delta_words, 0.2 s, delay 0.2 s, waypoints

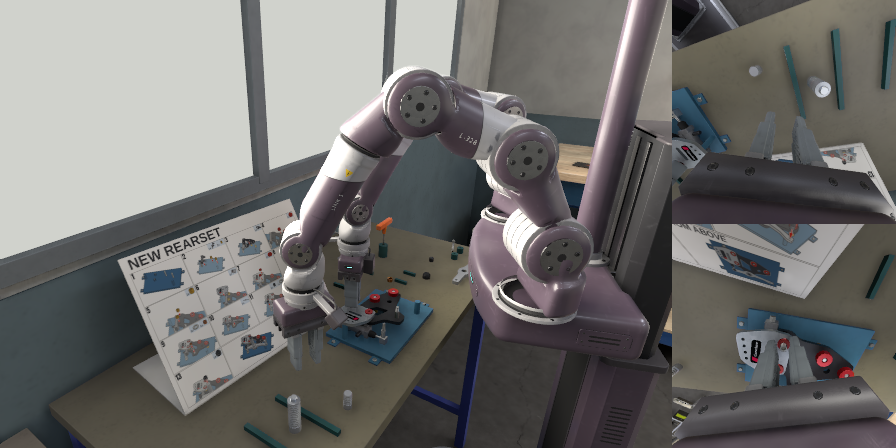R 40 546 847, 0 100 0, 24 -1 97, 18. L -52 522 619, 0 100 0, -88 0 -48, 27. Base. Camera 623, 0 39 92, 100 0 0

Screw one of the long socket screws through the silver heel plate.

R left 1 ccw 18 close 18 L right 0 B500500500
